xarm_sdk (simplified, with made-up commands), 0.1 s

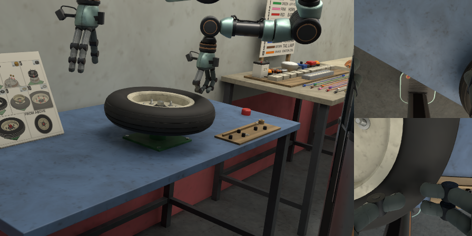R 357 -362 172, 0 -1 -100, -40 -92 1, 16, tips 0 -17 129, 12 16 130, -12 16 130. L 637 90 315, 0 0 -100, 0 -100 0, 126, tips 0 75 145, 12 -74 147, -12 -74 147. Base. Camera 242 1267 528, 12 -96 -27, -99 -15 9
right.set_servo_cartesian([357.2, -362.2, 171.6, 179.6, -0.3, -23.6])
right.set_gripper_position(107)
right.move_thumb(0.0, -17.2, 129.1)
right.move_index(11.5, 16.0, 130.5)
right.move_middle(-11.5, 15.7, 130.5)
left.set_servo_cartesian([637.1, 90.3, 314.7, -179.9, 0.2, 0.1])
left.set_gripper_position(850)
left.move_thumb(0.0, 75.1, 145.4)
left.move_index(11.5, -74.1, 146.5)
left.move_middle(-11.5, -74.1, 146.5)
base.move(0.0, 0.0, 0.0)

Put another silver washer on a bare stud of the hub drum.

right.set_servo_cartesian([313.9, -384.5, 167.4, 180.0, 0.1, -33.1])
right.set_gripper_position(109)
right.move_thumb(0.0, -16.8, 129.1)
right.move_index(11.5, 15.6, 130.3)
right.move_middle(-11.5, 15.2, 130.3)
left.set_servo_cartesian([637.3, 90.3, 314.6, -180.0, 0.1, 0.1])
base.move(0.1, -0.2, 0.0)
